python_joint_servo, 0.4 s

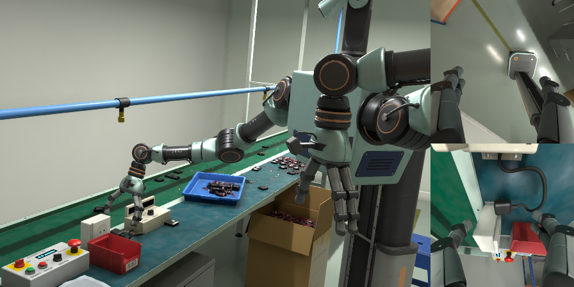R joints 17 46 56 -115 70 14, 522 -567 92, 35 21 -91, -71 70 -11, 101, tips 0 -60 146, 12 58 147, -12 58 147. L joints 11 116 140 -64 78 -46, 314 326 429, 0 0 -100, 0 -100 0, 126, tips 0 75 145, 12 -74 147, -12 -74 147. Torso joints 771. Camera 763 975 689, -34 -92 -20, -94 33 7
right.servo_j([0.304, 0.807, 0.972, -2.010, 1.219, 0.250])
right.gripper.move(0.101)
right.move_thumb(0.000, -0.060, 0.146)
right.move_index(0.012, 0.058, 0.147)
right.move_middle(-0.012, 0.058, 0.147)
left.servo_j([0.200, 2.032, 2.442, -1.113, 1.364, -0.795])
left.gripper.move(0.126)
left.move_thumb(0.000, 0.075, 0.145)
left.move_index(0.012, -0.074, 0.147)
left.move_middle(-0.012, -0.074, 0.147)
torso.move(0.771)

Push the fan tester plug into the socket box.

right.servo_j([0.382, 0.737, 0.818, -2.062, 1.175, 0.153])
right.gripper.move(0.075)
right.move_thumb(0.000, -0.050, 0.146)
right.move_index(0.012, 0.039, 0.147)
right.move_middle(-0.012, 0.040, 0.147)
left.servo_j([0.200, 2.031, 2.442, -1.113, 1.365, -0.795])
